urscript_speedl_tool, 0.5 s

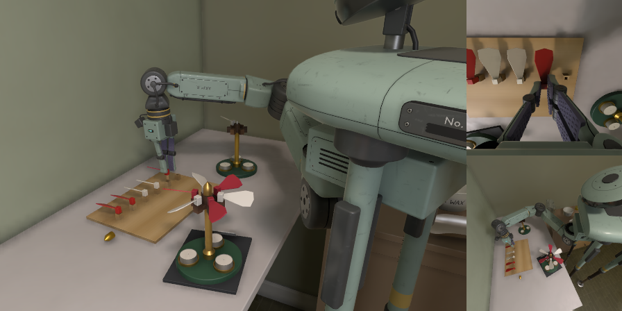R -193 427 934, 6 100 -1, 46 -2 89, 11. Base. Camera 1362, 0 39 92, 100 -1 0

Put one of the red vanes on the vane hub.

speedl(in_tool([-0.031, 0.057, -0.120, 0.02, 0.02, 0.40]), a=5)
rq_move(243)
set_base([0.000, 0.000, 0.000])
